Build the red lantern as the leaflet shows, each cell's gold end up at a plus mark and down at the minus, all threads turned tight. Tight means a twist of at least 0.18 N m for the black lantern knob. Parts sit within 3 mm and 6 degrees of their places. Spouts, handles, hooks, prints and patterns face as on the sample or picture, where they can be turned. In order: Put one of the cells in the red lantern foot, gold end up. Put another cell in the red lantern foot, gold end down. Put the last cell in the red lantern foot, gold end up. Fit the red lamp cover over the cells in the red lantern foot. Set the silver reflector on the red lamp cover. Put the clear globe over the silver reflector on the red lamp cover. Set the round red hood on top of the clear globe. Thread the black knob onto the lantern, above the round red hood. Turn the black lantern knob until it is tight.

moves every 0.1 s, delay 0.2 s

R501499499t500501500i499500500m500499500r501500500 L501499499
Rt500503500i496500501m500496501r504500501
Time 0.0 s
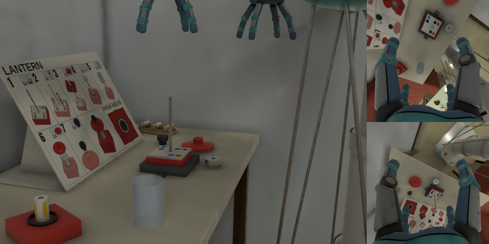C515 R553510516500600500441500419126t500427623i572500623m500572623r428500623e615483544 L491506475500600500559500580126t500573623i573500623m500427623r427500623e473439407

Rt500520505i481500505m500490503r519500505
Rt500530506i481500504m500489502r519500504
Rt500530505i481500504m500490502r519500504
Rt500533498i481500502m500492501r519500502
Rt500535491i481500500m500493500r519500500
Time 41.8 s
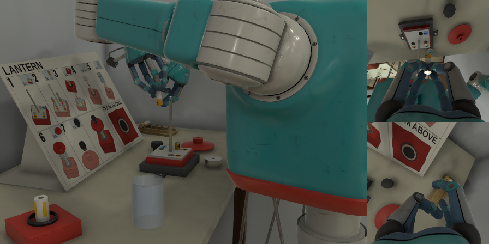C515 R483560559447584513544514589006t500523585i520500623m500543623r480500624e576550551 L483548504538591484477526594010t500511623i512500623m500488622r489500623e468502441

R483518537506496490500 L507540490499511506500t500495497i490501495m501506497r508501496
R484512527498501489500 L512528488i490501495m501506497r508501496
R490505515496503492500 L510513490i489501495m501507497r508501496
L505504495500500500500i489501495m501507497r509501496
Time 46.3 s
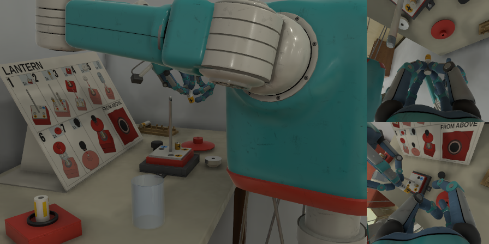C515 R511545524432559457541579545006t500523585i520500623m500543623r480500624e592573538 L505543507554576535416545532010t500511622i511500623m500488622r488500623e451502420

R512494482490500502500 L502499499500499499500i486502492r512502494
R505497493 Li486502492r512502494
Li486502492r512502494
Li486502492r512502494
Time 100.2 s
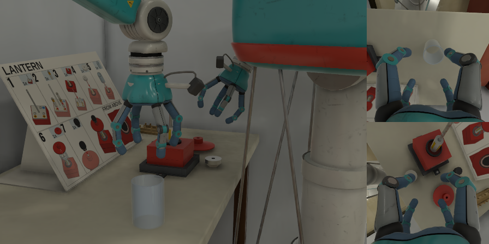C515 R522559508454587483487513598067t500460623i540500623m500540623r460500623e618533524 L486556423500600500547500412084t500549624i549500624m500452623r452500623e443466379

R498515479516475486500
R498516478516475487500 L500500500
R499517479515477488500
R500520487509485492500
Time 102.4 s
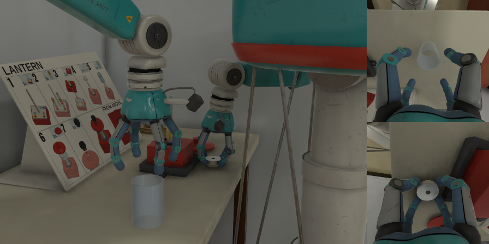C515 R520586496488599501437491577043t500473623i528500623m500529623r472500623e593531525 L485561421500600500546500411084t500549624i549500624m500452623r452500623e443470377

Rt500501499i497500499m500498499r503500499
Rt500504498i492500497m500492497r508500497
Rt500508497i487500495m500487495r513500495
Rt500509497i485500494m500486495r514500495
hold
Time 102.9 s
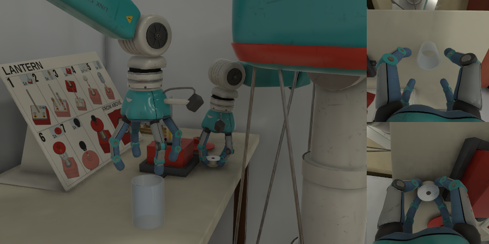C515 R520586496488599501437491577039t500475623i526500624m500527623r474500623e593531525 L485561421500600500546500411084t500549624i549500624m500452623r452500623e443470377

R500492500
R500481501
R499469507e497491512
R497460518
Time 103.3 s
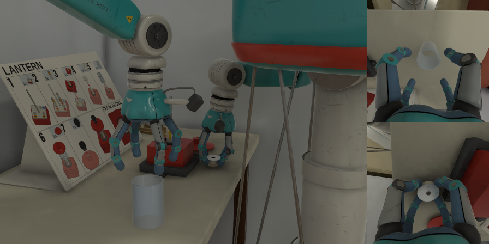C515 R520584496488599501437491577037t500476623i525500623m500526623r475500623e593530525 L485561421500600500546500411084t500549624i549500624m500452623r452500623e443470377

R495455528
R493455532
R489454526
R484453514500501500500e477480514
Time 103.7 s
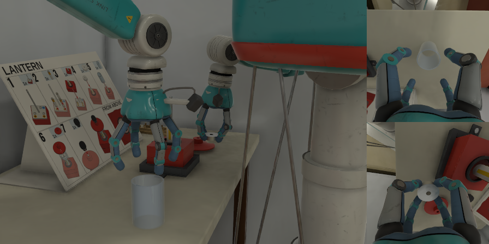C515 R519567505488599501436491577037t500476623i525500623m500526623r475500623e591524534 L485561421500600500546500411084t500549624i549500624m500452623r452500623e443470377

R478453498e466473514
R474457482e457465512
R476466476e458465507
R481475477e466471502
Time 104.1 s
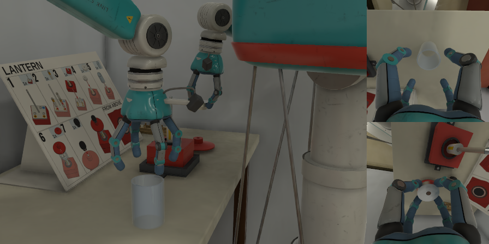C515 R511548508488599501437491577037t500476623i525500623m500526623r475500623e578512540 L485561421500600500546500411084t500549624i549500624m500452623r452500623e443470377

R489485484e479482500
R495493492
hold
hold
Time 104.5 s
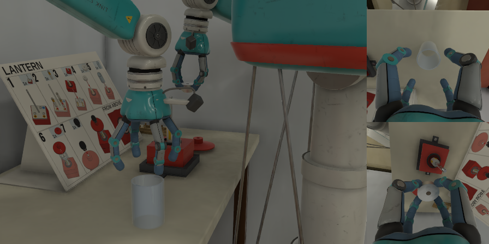C515 R504539500488599502437491577037t500476623i525500623m500526623r475500623e568504540 L485561421500600500546500411084t500549624i549500624m500452623r452500623e443470377

hold
R501498500
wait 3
R493499495 L500507499t500495500i496500500m500505500r505500500
R485499490 L500516498
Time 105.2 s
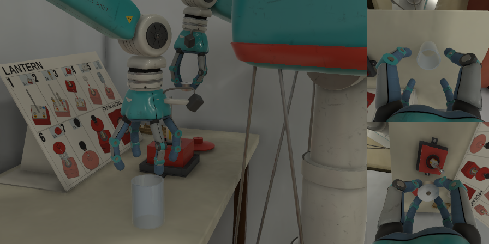C515 R504539500488599502437491577037t500476623i525500623m500526623r475500623e568504540 L485561421500600500546500411084t500549624i549500624m500452623r452500623e443470377

R479499486 L500521498i496500500m500505500r505500500
R479500485 L500522499t500495500i496500500m500505500r505500500
R487503489 L501518500t500495500i495500500m500505500r505500500
R496506495 L502513500t500495500m500505500r505500500
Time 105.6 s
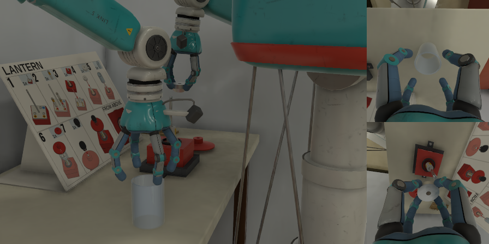C515 R497539496488599502437491577037t500476623i525500623m500526623r475500623e560503535 L485569421500600500546500411074t500544624i545500624m500456623r456500623e444476377

R500506499 L501506500t500495500i495500500m500505500r505500500
R501505500 Lt500495500i495500500m500505500r505500500
R501503500 Lt500494500i494500500m500505500r505500500
Lt500494500i494500500m500505500r505500500
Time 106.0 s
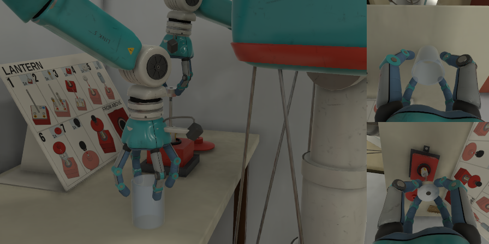C515 R495541494488599502437491577037t500476623i525500623m500526623r475500623e560504533 L485574421500600500546500411063t500538624i540500624m500462623r462500623e445479378

Lt500494500i494500500m500505500r505500500
Lt500499500i494500500m500499500r505500500
Lt500497499i496500499m500503499r503500499
Lt500493498i491500498m500509498r508500498
R501500500 Lt500489496i486500495m500515496r513500496
R501507500 Lt500488496i485500495m500515496r514500495
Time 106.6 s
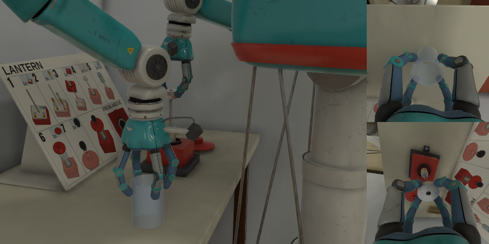C515 R495542494488599501437491577037t500476623i525500623m500526623r475500623e560504533 L485574421500600500546500411055t500533624i534500624m500465623r466500623e445478378

R501517500 Lr514500496
R501526499 Lt500490497
R501531499
R501526500
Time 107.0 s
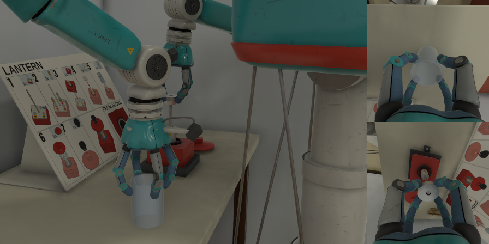C515 R494549494488599501437491577037t500476623i525500623m500526623r475500623e562507532 L485574421500600500546500411053t500532623i534500623m500465623r467500623e445478378

R502519500
R502512499
R501508499
R501504500
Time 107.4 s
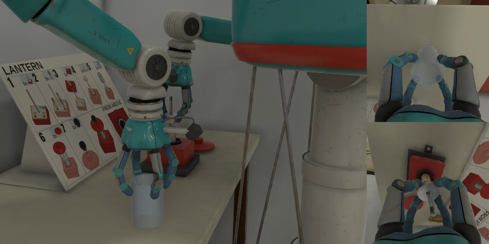C515 R494558494488599501437491577037t500476623i525500623m500526623r475500623e563510530 L485574421500600500546500411053t500532623i534500623m500466623r467500623e445478378

hold
hold
hold
Rt500504498i493500497m500494498r507500497 L501487500
R501497500t500501500i499500500m500499500r501500500 L501475503500499500500
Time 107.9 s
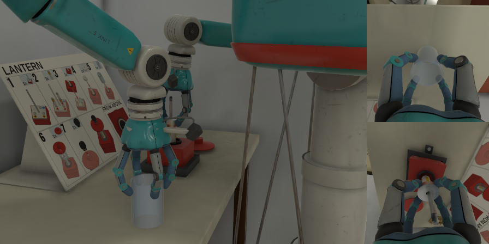C515 R494560494488599501437491577037t500476623i525500623m500526623r475500623e564511530 L485574421500600500546500411053t500532623i534500623m500466623r467500623e445478378

R501489500t500498500i501500500m500501500r498500500 L503467516500495500500
R501480500t500497500i502500500m500502500r497500500 L505464530500492500500e498481525
R501470500t500496500i503500500m500503500r496500500 L506465540500489500500
R502462502500501500500t500492500i507500500m500508500r492500500e494485509 L506468544500487500500
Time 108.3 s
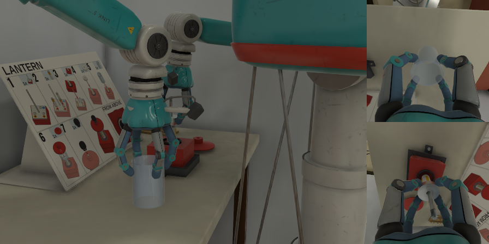C515 R495556494488599502437491577041t500473623i528500624m500528623r473500623e563509531 L486562427500600500552500415053t500532623i534500623m500466623r467500623e443471382

R505457509499508499500m500506500e497484512 L507470545500487500500
R509458519498516498500e501481518 L507470545500487500500
R515467530497524497500e508475528 L507470545500487500500
R518480537497529497500e516472534 L507470545500487500500
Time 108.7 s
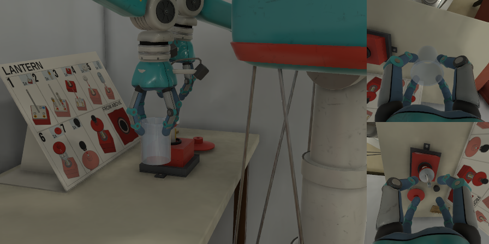C515 R497539498489599501447493584055t500466623i534500624m500534623r466500623e562502536 L488549446500600500567500426053t500532623i534500623m500466623r467500623e445466397

R519498539497531497500e523482529 L507470546500487500500
R520516538498531496500e527500519 L507470546500487500500
R518531533498527497500 L507470544501488500500
R515539529499523498500 L506471542501488501500
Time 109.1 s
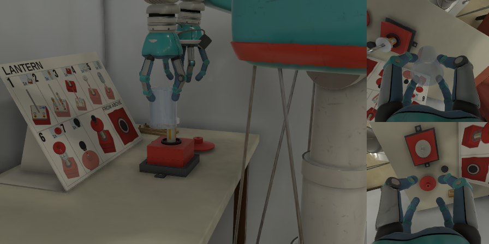C515 R505538515495600501488498599056t500466623i535500624m500535623r465500623e571496548 L491536466500600500580500441053t500532623i534500623m500466623r467500623e449461412

R513543525500521498500 L505476535500490501500
R513545522500519498500 L504483525500493500500
R511545520499517498500 L502491512
R510544518500515498500 L501496503501499500500
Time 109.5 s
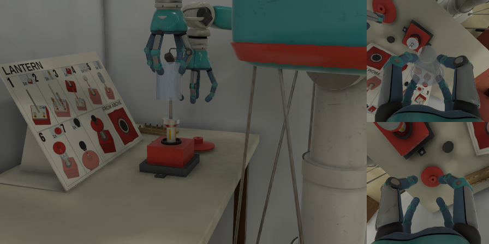C515 R510556526498600501520500598056t500466623i535500624m500535623r465500623e581504548 L493526482500600500588500453053t500532623i534500623m500466623r467500623e455457423

R507536511500509499500 L501498500
R504527504500503500500
R501514501 L501499499500500500500i486499496r514499496
Li486499496r514499496
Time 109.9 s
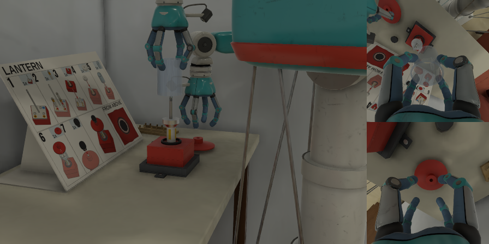C515 R513572532500600500534500594056t500466623i535500624m500535623r465500623e584510545 L493526483500600501589500454053t500532623i534500623m500466623r467500623e456456423

Li486499496r514499496
Li486499496r514499496
Li486499496r514499496
Li486499496r514499496
R500502500t500505500i494500500m500495500r506500500 L501499505i486499496r514499496
R499507503 L501500516i486499496r514499496
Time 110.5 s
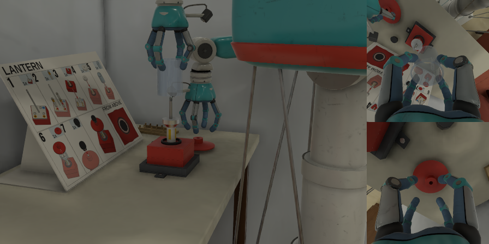C515 R513574532500600500534500594056t500466623i535500624m500535623r465500623e584511544 L493526483500600501589500454053t500532623i534500623m500466623r467500623e456457423

R499513504t500505500i494500500m500495500 L502506523i486498496r514498496
R499517503t500505500i494500500m500495500r506500500 L502516524i486498496r514498496
R499516501t500505500i494500500m500495500r506500500 L502527518i486498496r514498496
R500512500t500505500i494500500m500495500r506500500 L501536509i486498496r514498496
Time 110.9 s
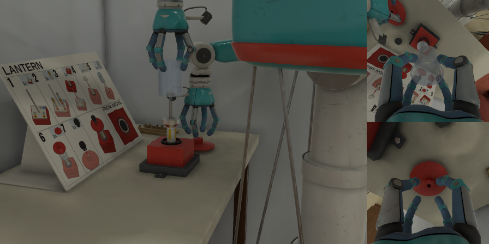C515 R512579533500600500534500594044t500472623i528500624m500529623r471500623e583513543 L494529491500600500589500454053t500532623i534500623m500466623r467500623e460460429

R501507499t500505500i494500499m500495500r506500500 L501540501i486498496r514498496
Rt500505500i494500499m500495500r506500500 L501541499i486498496r514498496
R501499500t500505500i494500500m500495500r506500500 L501537499i486498496r514498496
Rt500505500i495500500m500495500r506500500 L501530499i486498496r514498496
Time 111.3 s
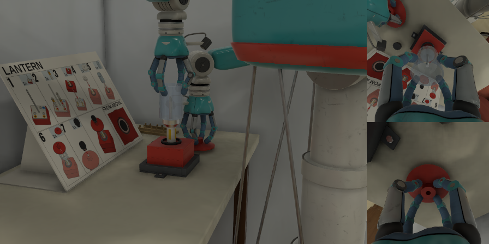C515 R512583533500600500534500594032t500478623i522500623m500524623r478500624e583514541 L494546494500600500589500454053t500532623i534500623m500466623r467500623e463470432

Rt500505500i499500500m500495500r506500500 L501521499i486498496r514498496
Rt500500499i500500499m500495500r502500499 L501514499i486498496r514498496
Rt500502499i495500498m500497499r505500498 L501506500i486498496r514498496
Rt500506497i488500495m500492496r509500495 Li486498496r514498496
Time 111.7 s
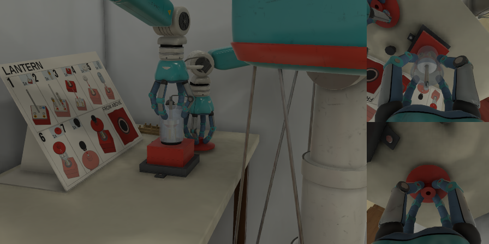C515 R512583533500600500534500594025t500481624i521500624m500520624r482500624e583514541 L494557493500600500589500454053t500532623i534500623m500466623r467500623e465477433

Rt500508497i487500495m500491495r511500495 Li486498496r514498496
Li486498496r514498496
Rm500491496 Li486498496r514498496
Ri488500495r511500495 Li486498496r514498496
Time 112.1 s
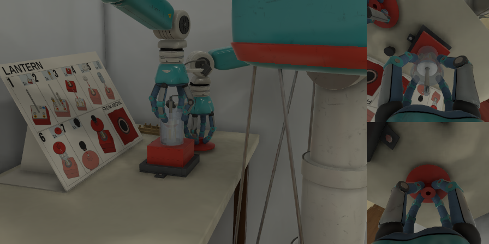C515 R512583533500600500534500594023t500482623i519500623m500519623r482500623e583514541 L494558494500600501589500454053t500532623i534500623m500466623r467500623e466477433

R500497499t500507497m500490496 Lt500492498i489498497m500511497r510498497
R500488499r512500495 Lt500497499i496499499m500504499r504499499
R499476498i487500495 L500497499t500501500i501500500m500499500r499500500
R496465491 L500489499t500502500i502500500m500498500r498500500
R493457483500501500500m501489495 L501480499t500503500i503500500m500497500r497500500
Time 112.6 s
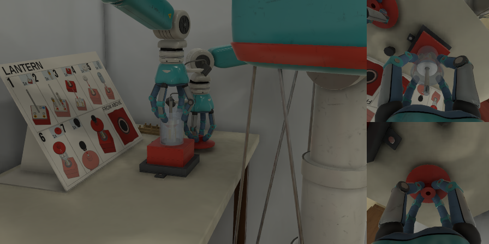C515 R512579533500600500534500594023t500482623i519500623m500519623r482500623e583513543 L494558493500600501589500454055t500533623i535500623m500465623r466500623e465477433

R489454477t500508496i487500494r513500494 L500470498t500504500i504500500m500496500r496500500
R488456473t500509496i485500493m501488494r514500493 L498464494t500511500i509500500m500490500r490500500
R487456471m501487494 L495461483m500493500
R487456471m501487494e476486496 L491462471m500495500
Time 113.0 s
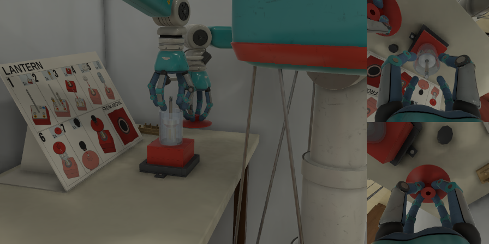C515 R508561524500600500535500594023t500482623i519500623m500519623r483500623e578509543 L493546493500600501589500454065t500538623i539500623m500460623r462500623e462470431

R487456470 L487469460
R488459472 L485477455
R490467477e479484496 L484486451499500500500
R493476484e483480501 L483493450
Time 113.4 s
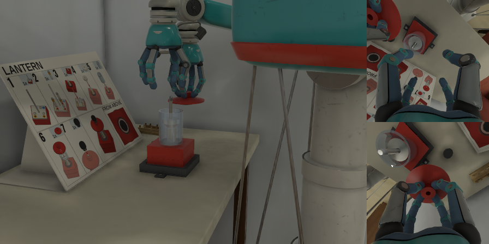C515 R502543512500600500535500594023t500482623i519500623m500518623r483500623e568503541 L488534477500600501589500454076t500545623i545500623m500455623r455500623e452460418

R497486492e491487502 L484502449
Re497495501 L484508450
L485513452
L485515455
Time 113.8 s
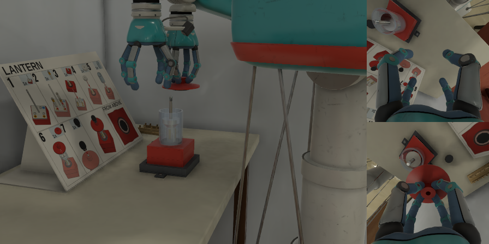C515 R500536508500600500535500594023t500482623i519500623m500518623r483500623e563497541 L481534456500600501589500454076t500545623i545500623m500455623r455500623e445458398

L488514463
L492510474
L496505486
hold
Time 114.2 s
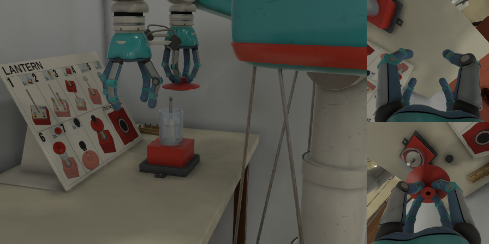C515 R500536508500600500535500594023t500482623i519500623m500518623r483500623e563497541 L476540440500600500589500454076t500545623i545500623m500455623r455500623e443459382

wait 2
L501498500
Ri485499493m501487494r513499494
R500499499i485499493m501487494r513499494
Ri485499493m501487494r513499494
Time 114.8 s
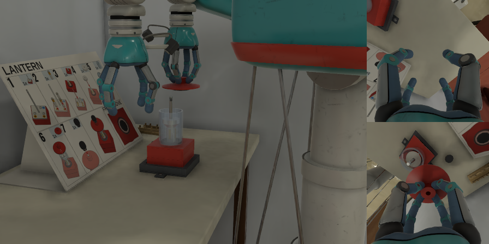C515 R500537508500600500535500594023t500482623i519500623m500518623r483500623e563497541 L475540439500600500589500454076t500545623i545500623m500455623r455500623e443459381

Ri485499493m501487494r513499494
Ri485499493m501487494r513499494
Ri485499493m501487494r513499494
R500499498t500510495i483499492m502486493r515499493
R497498490t500511495i482499491m502485492r516499492
R494498481500500501500i482499491m502484492r516499492
R490497474i482499491m502485492r517499492
R489498471i482499491m502485493r517499492
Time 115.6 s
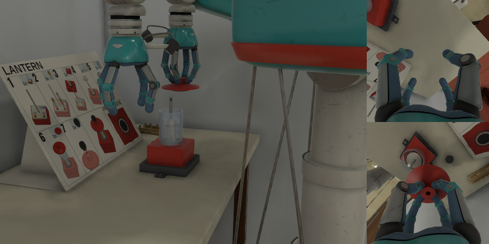C515 R499537505500600500535500594022t500482623i518500623m500518622r483500623e561498539 L475540439500600500589500454076t500545623i545500623m500455623r455500623e443459381

R491505476500500501500i482499491m502485492r517499492
R495512484i482499491m502485492r516499492
R498513492i482499491m502485492r516499492
R500511497i482499491m502485492r516499492
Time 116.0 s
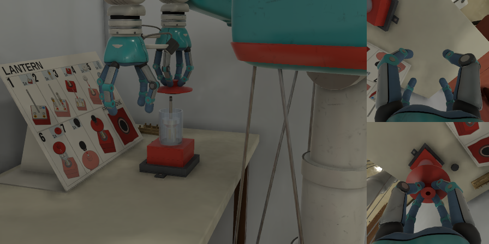C515 R495538495499600500535500594022t500482623i518500623m500518622r483500623e556499532 L475540439500600500589500454076t500545623i545500623m500455623r455500623e443459381

R501509499i482499491m502485492r516499492
R501506500i482499491m502485492r516499492
R501502500i482499491m502485492r516499492
Ri482499491m502485493r516499492
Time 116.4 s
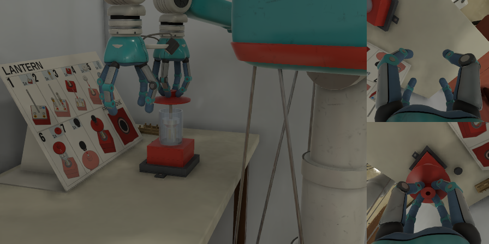C515 R494543494499600500535500594022t500482623i518500623m500518622r483500623e556501531 L475540439500600500589500454076t500545623i545500623m500455623r455500623e443459381

Ri482498491m502485493r516498492
Ri482498491m502485493r516498492
R501500499i482498491m502485492r516498492
R501505500i482498491m502485492r516498492
R501509500499500500500i482498491m502485492r516498492
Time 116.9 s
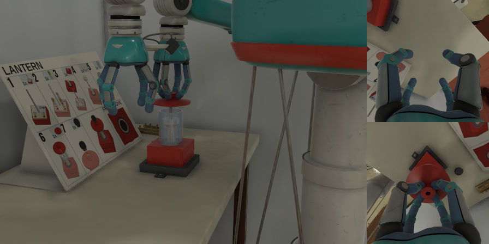C515 R494544494499600500535500594022t500483623i518500623m500518622r483500623e556501531 L475540439500600500589500454076t500545623i545500623m500455623r455500623e443459381

R501509500t500511494i482498491m502485493r516498492
R500507499i482498491m502485493r516498492
R500504499i482498491m502485493r516498492
Ri482498491m502485492r516498492
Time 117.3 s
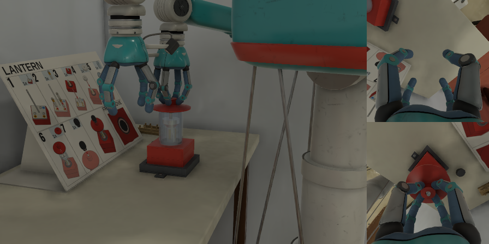C515 R494548494499600499535501594022t500483623i518500623m500518623r483500623e557503531 L475540439500600500589500454076t500545623i545500623m500455623r455500623e443459381

Ri482498491m502485492r516498492
R501498500i482498491m502485492r516498492
Ri482498491m502485492r516498492
Ri482498491m502485493r516498492
Rt500506498i491499496m501492497r508499497
Rt500501500i499500500m500499500r501500500
Rt500498500i501500500m500501500r499500500
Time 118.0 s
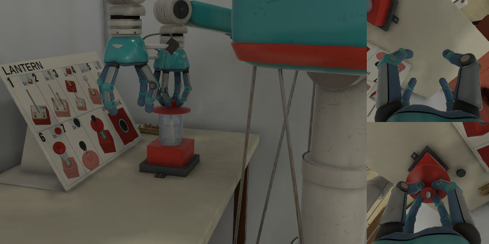C515 R494549494499600499535501594022t500483623i518500623m500518623r483500623e558503531 L475540439500600500589500454076t500545623i545500623m500455623r455500623e443459381

R501498499t500497500i503500500m500503500r497500500
Rt500496499i503500499m500503499r496500499
Rt500493500i508500500m500508500r491500500
Rt500486500i514500500m500514500r485500500
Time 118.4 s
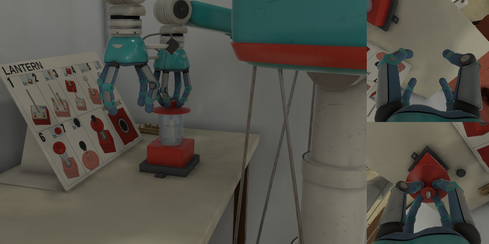C515 R494549494499600499535501594028t500480623i521500624m500521623r480500624e558503531 L475540439500600500589500454076t500545623i545500623m500455623r455500623e443459381

hold
hold
hold
hold
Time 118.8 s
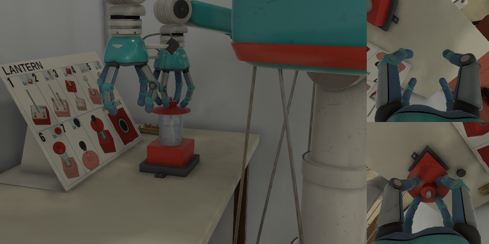C515 R494549494499600499535501594053t500467623i533500623m500533623r467500624e558503531 L475540439500600500589500454076t500545623i545500623m500455623r455500623e443459381

hold
R500494500
R500485500
R500479501500495500500
R500478503500486500500
